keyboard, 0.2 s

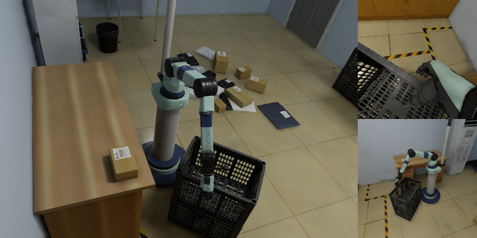R 378 1380 947, 41 87 27, -23 39 -89, 68, tips 15 6 124, 21 88 125, 4 91 125, -12 91 122, -28 98 106. Camera 1925, 9 67 74, 99 -13 0

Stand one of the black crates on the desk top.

> f6 x9 thumb 0 3 0 index 0 -3 0 middle 0 -3 0 ring 0 -3 0 little 0 -2 0
